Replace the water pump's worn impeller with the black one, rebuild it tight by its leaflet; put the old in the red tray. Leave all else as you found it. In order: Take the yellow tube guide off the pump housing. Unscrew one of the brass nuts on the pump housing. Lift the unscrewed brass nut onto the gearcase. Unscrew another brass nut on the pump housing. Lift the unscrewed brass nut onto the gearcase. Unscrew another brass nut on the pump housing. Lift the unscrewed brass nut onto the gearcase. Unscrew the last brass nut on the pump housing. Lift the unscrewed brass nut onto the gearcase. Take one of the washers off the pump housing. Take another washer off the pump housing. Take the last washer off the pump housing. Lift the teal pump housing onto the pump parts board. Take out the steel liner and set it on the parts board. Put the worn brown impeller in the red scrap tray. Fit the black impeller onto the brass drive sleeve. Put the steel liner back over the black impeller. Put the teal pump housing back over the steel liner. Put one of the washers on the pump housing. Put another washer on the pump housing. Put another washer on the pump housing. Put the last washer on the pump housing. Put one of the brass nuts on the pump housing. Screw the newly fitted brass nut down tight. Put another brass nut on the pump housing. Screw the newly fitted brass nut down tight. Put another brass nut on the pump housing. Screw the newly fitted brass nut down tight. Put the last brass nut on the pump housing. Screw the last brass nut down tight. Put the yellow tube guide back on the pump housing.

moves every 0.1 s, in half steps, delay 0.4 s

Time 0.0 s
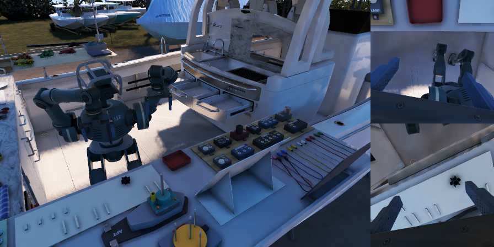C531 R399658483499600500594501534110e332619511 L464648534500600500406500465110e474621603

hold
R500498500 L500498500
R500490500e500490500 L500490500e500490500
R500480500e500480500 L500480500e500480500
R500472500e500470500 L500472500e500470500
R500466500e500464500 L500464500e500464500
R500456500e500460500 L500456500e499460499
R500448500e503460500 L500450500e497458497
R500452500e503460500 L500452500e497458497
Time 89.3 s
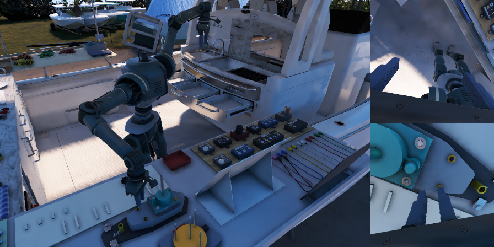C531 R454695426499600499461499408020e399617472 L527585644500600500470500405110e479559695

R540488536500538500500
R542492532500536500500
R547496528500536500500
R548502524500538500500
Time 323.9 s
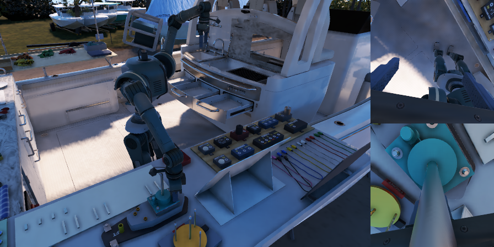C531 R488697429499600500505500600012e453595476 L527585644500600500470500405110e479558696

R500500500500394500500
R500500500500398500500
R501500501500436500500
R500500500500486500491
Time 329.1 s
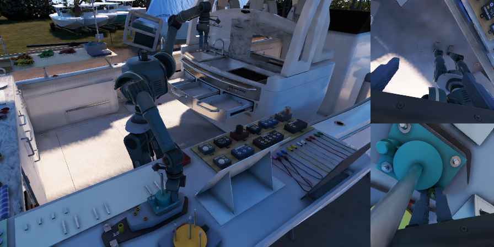C531 R488697429499600500522500598012e453595476 L527585644500600500470500405110e479558696

R501498499500436500500
R500500500500486500491
R500500500500544500500
R499502501500588500500
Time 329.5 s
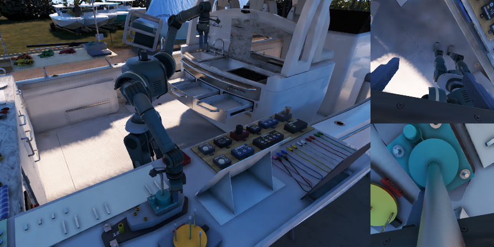C531 R488697429499600500459499591018e448597473 L527585644500600500470500405110e479558696

R499502501500606500500
R500502503501602501495
R501500501501564501500
R500500500500514500510
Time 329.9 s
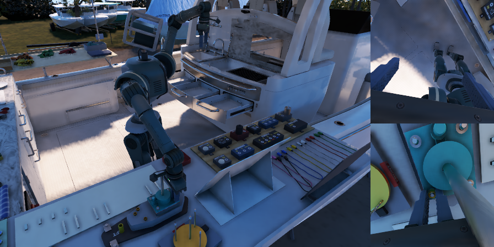C531 R488697429499600500464500593013e450596474 L527585644500600500470500405110e479558696

R500500500500456500506
R500500500500412500500e471510486
R499500499500394500500
R500500500500398500500
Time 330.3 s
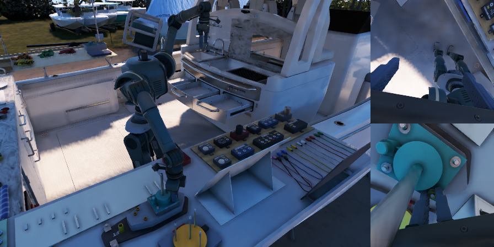C531 R488697429499600500522500597013e454595476 L527585644500600500470500405110e479558696

R501500499500438500500
R500500500500486500491
R500500500500542500500
R500500503500588500500
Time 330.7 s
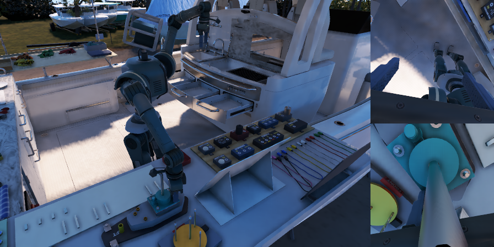C531 R488697429499600500459499591018e448597473 L527585644500600500470500405110e479558696

R500500503500608500500
R500500503500602500495
R501500501500562500500
R500500500501522501500
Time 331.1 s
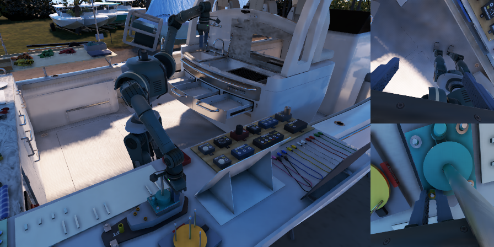C531 R488697429499600500464500593013e450596474 L527585644500600500470500405110e479558696

hold
hold
R500500500501454499510
R500500500500406497505
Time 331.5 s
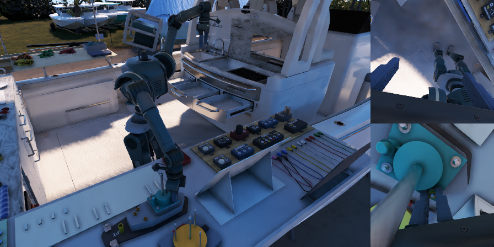C531 R488697429499600500522500597013e454595476 L527585644500600500470500405110e479558696

R500500500499392499500
R500500500500398500500
R500500500500438500500
R500500500500486500491
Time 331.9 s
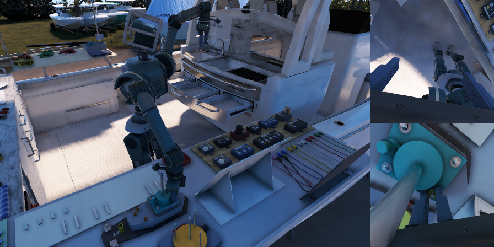C531 R488697429499600501499499600022e451596474 L527585644500600500470500405110e479558696

R500500500500544500500
R499500501500588500500
R499500501500606500500
R501500501501602501494e522494510
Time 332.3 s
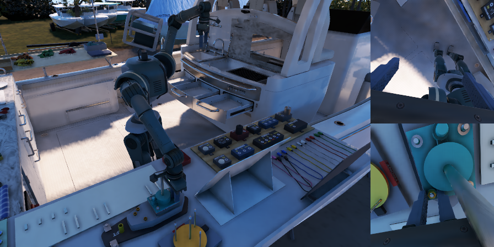C531 R488698429499600500444500583015e448597473 L527585644500600500470500405110e479558696

R501500501501564501500
R500500500500522500504
hold
hold
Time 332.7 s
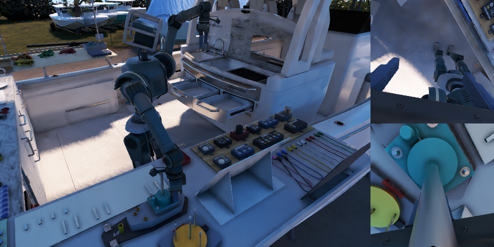C531 R488697429500600500504500600014e452595475 L527585644500600500470500405110e479558696

hold
hold
R500500500500466500510
R500500500500434500506
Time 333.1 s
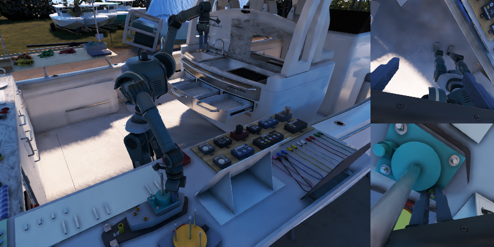C531 R488697429499600500523500597012e453595475 L527585644500600500470500405110e479558696

R500500500500424500500
R499500499500422500500
R500500500500422500500
R500500500500430500500
R500500500500456500500
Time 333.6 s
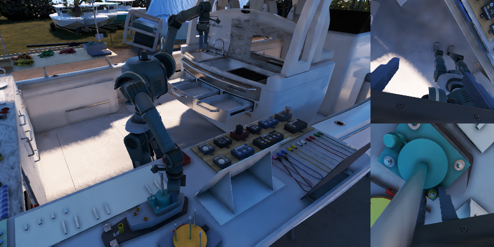C531 R488697429499600500491500600019e450596474 L527585644500600500470500405110e479558696

hold
hold
R500500500500500500482
hold
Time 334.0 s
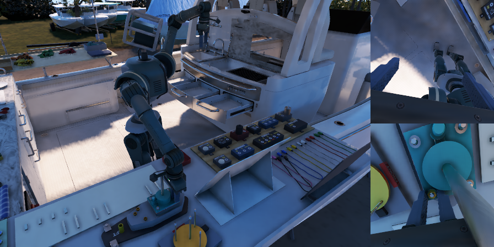C531 R488698429499600500441499581018e447598473 L527585644500600500470500405110e479558696

hold
R499500501500502500500
R499500501500506500500
R499500501500524500500
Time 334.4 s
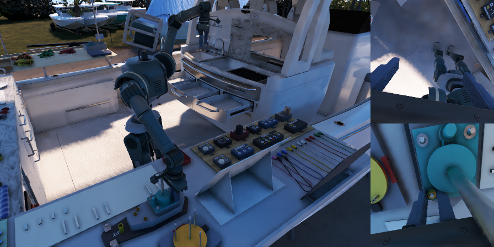C531 R488698429499600500438499579013e447598473 L527585644500600500470500405110e479558696

R499500501500544500500
R499500501500554500500
R499500501501558501500
R499500501501558501500
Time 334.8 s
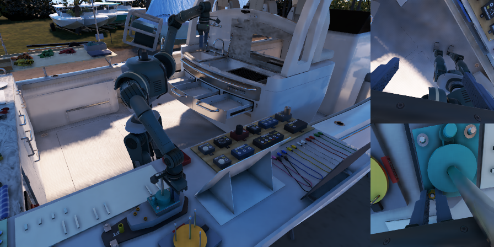C531 R488698429499600500441500581012e447597473 L527585644500600500470500405110e479558696

R499500501500556500500
R500500500500556500500
R500500500501552501500
R500500500501534501500
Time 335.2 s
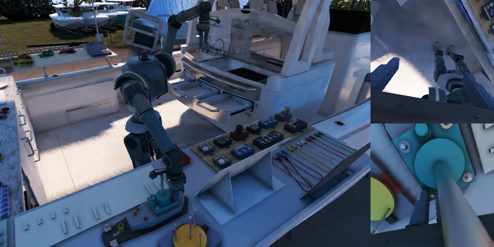C531 R488698429499600500478500598012e450596474 L527585644500600500470500405110e479558696

R500500500500514500510
R500500500500504500507
hold
hold
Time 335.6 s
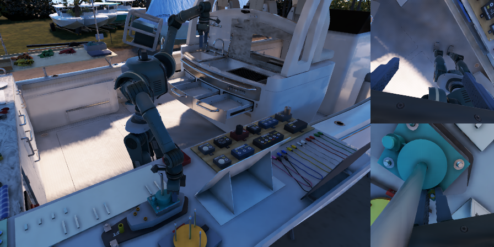C531 R488697429499600500515500599012e453595475 L527585644500600500470500405110e479558696

hold
hold
R500500500500468500500
R500500500500438500500
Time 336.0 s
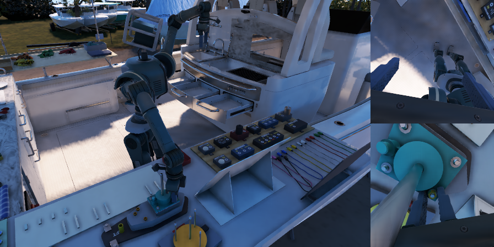C531 R488698429499600500518500598019e453595475 L527585644500600500470500405110e479558696

R500500500499428499500
R500500500499426499500
R500500500500426500500
R500500500500434500500
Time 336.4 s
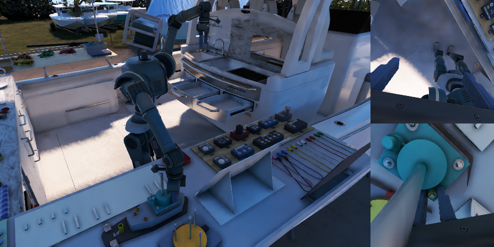C531 R488698429499600500495500600019e452596475 L527585644500600500470500405110e479558696

R500500500500460500500
R500500500500486500500
hold
R500500500500500500481
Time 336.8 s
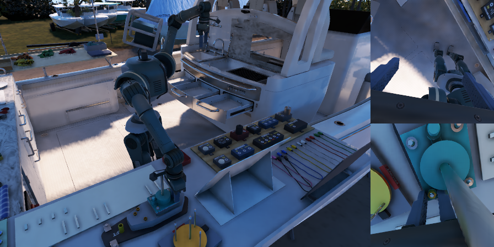C531 R488698429499600500444500583019e448597473 L527585644500600500470500405110e479558696

hold
hold
hold
R499500501500504500500
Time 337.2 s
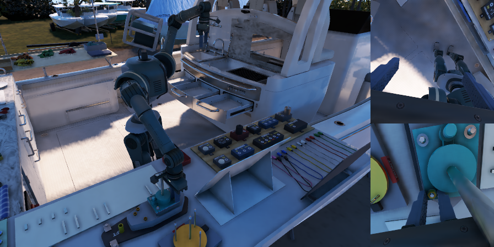C531 R488698429499600500439500579017e447597473 L527585644500600500470500405110e479558696

R499500501500518500500e496502498
R499500501500534500500
R499500501501542499500
R499500501503544500500
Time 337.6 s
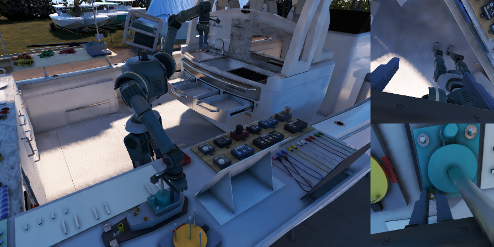C531 R488698429499600500439500579013e447597473 L527585644500600500470500405110e479558696

R499500501501544501500
R499500501499544501500
R501500501500542500500
R501500501501538501500
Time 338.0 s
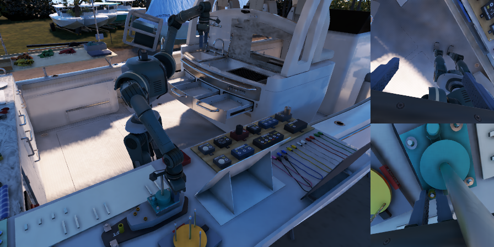C531 R488698429500600501463499593014e448597473 L527585644500600500470500405110e479558696

R499500501501524501500
R499500501500508500510
R500500500500500500506
hold
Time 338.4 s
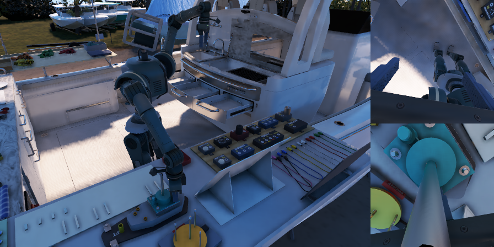C531 R488697429499600500494500600013e451596474 L527585644500600500470500405110e479558696

hold
R500500500500502500500
R500500500500522500500
R500500500500538500500
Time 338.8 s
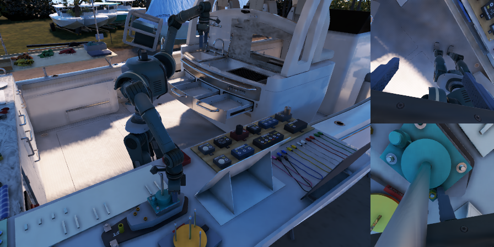C531 R488697429499600500498500600019e451596475 L527585644500600500470500405110e479558696

R500500500500528500500
hold
R500500500500502500500
hold
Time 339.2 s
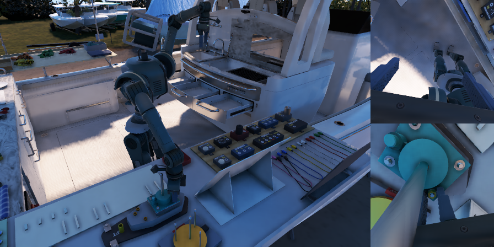C531 R488697429499600500513500599019e452595475 L527585644500600500470500405110e479558696

R500496500
R500482497500496500500
R502466487500494500500
R502462458500492500500
R495470432500488500500
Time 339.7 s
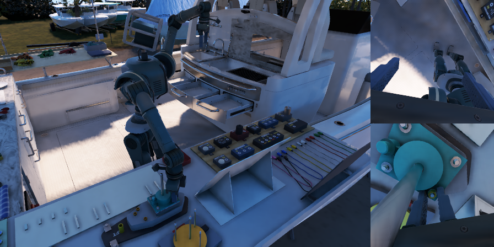C531 R488697429499600500518500598019e453595475 L527585644500600500470500405110e479558696

R473484422500486500500
R448494426500486500500
R422504449500486500500
R407512473499486499500
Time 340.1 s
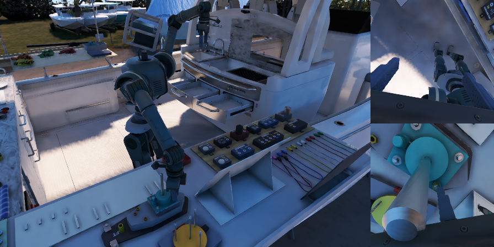C531 R488690423499600500513500599019e452598474 L527585645500600500470500405110e479558696

R401518494499488499500
R403522511500488500500
R412526522499486501500
R422528527499486501500
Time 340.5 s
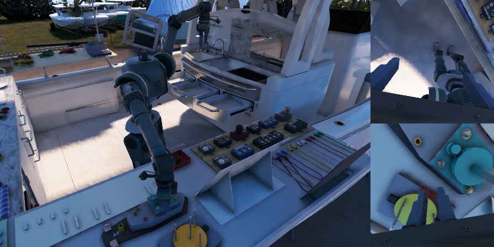C531 R475690409499600501502499600019e443603470 L527585644500600500470500405110e479558696

R439524525501486501500
R457518517501480501500
R477510510500448500500
R493504504500412500500
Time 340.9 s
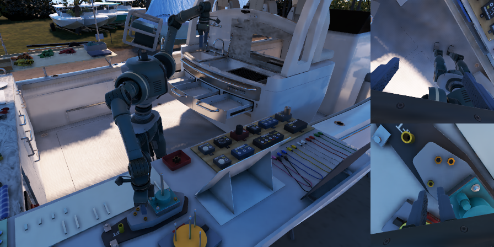C531 R455695412500600500491500600019e427598470 L527585644500600500470500405110e479558696

R499500501500394500500
R500498497500392500500
R499500499500392500500
R500500500499398501500
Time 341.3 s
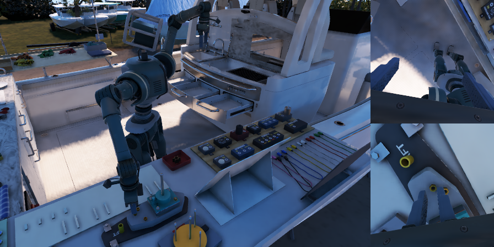C531 R447698415500600500461500592019e421599470 L527585644500600500470500405110e479558696

R500500500499436501500
hold
hold
hold
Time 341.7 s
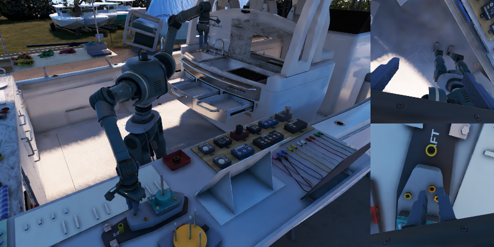C531 R447699415499600501406499534019e415602469 L527585644500600500470500405110e479558696

R501512501500500500500
R503522500
R503526500
R501522501
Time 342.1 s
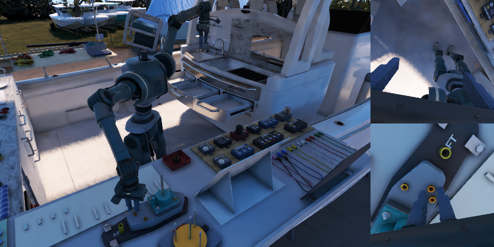C531 R447699415499600500401499516019e415602469 L527585644500600500470500405110e479558696

R500516500
R501510499
hold
R501502501
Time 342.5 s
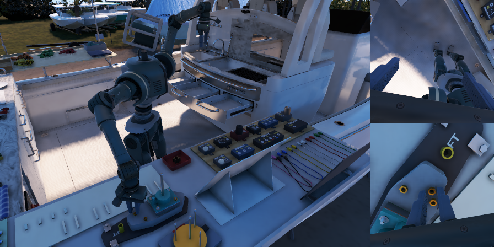C531 R447703416499600500401499516019e415606469 L527585644500600500470500405110e479558696

hold
R500500500500498500490
hold
hold
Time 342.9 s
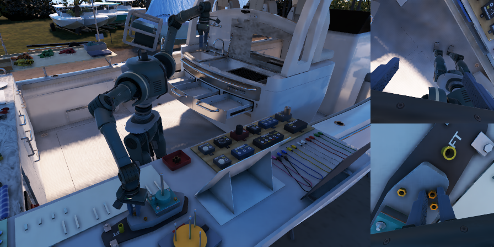C531 R447705415499600500401499516019e415608468 L527585644500600500470500405110e479558696

hold
R500498500501502499495
R500496500
R500490500500500500500
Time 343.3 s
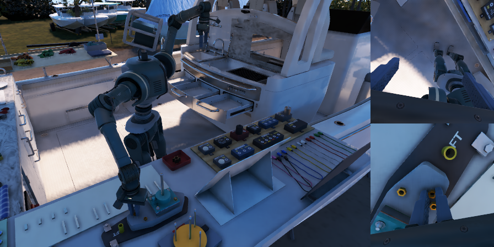C531 R447705416499600500401499515012e415608468 L527585644500600500470500405110e479558696

R500482500
R500482500
R500490500
R500498500
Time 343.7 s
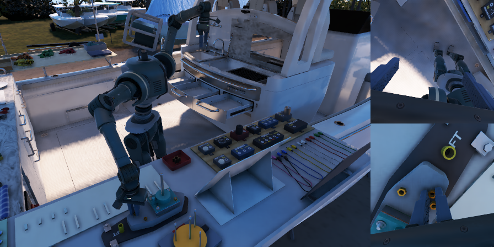C531 R447704416499600501401499516012e415607468 L527585644500600500470500405110e479558696

hold
hold
R503484503500494500500
R506464510500488500500
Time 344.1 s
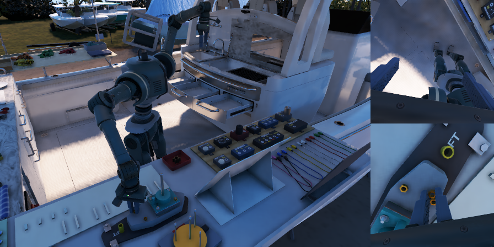C531 R447702416499600501401499516012e415605469 L527585644500600500470500405110e479558696

R513448526500484500500
R518440541500482500500
R527438548500482500500
R537440553501482501500
R551452554501482501500
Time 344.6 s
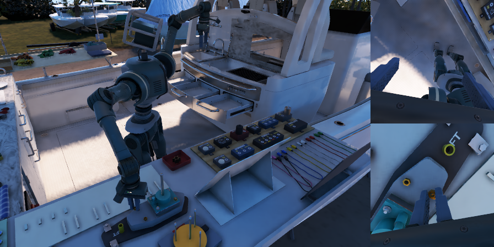C531 R449695418499600500400499508012e415598471 L527585644500600500470500405110e479558696

R565466552501482499500
R572488548501482499500
R575506543500482500500
R573522537500482500500
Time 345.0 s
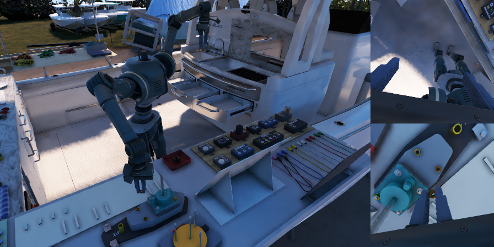C531 R457682430499600500400499494012e416585476 L527585644500600500470500405110e479558696

R565532531500482500500
R541536519501486499500
R519534510500488497500
R508522503
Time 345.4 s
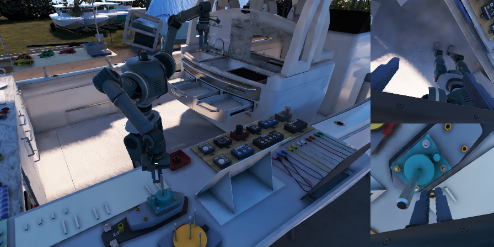C531 R473682439499600500402499480012e424584475 L527585644500600500470500405110e479558696

R503508500500498500500
hold
hold
R501514501
